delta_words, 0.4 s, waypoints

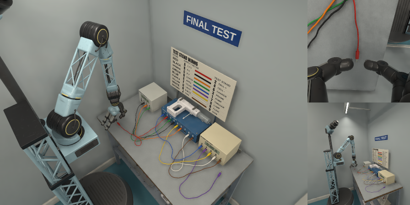R -328 1236 1105, -3 100 3, -76 0 -65, 20, tips 0 -23 158, 30 125 157, 0 21 160, -30 122 159. Camera 1326, -3 69 72, 100 4 0

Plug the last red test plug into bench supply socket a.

R down 83 away 4 cw 1 open 1t500500500i500500500m500500500r500503497
